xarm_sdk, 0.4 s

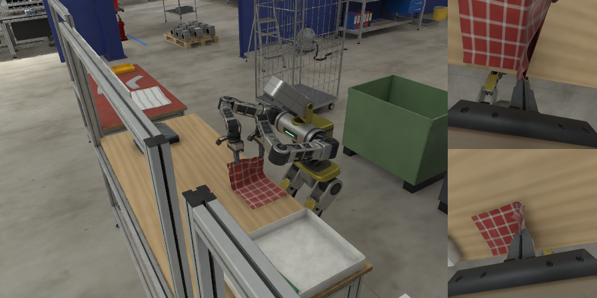R 402 -74 955, -2 12 -99, -7 -99 -12, 3. L 254 -61 957, 1 -2 -100, -5 -100 2, 2. Base. Camera 1164 1312 1977, -38 -77 -51, -88 48 -6
right.set_servo_cartesian([401.8, -74.4, 954.7, -173.3, 1.4, -3.9])
right.set_gripper_position(21)
left.set_servo_cartesian([253.9, -60.6, 957.3, 179.1, -0.5, -2.8])
left.set_gripper_position(17)
base.move(0.0, 0.0, 0.0)

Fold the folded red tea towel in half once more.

right.set_servo_cartesian([402.0, -69.8, 955.6, -174.1, 1.6, -4.0])
right.set_gripper_position(0)
left.set_servo_cartesian([253.6, -56.7, 958.1, 179.2, -0.3, -2.8])
left.set_gripper_position(38)
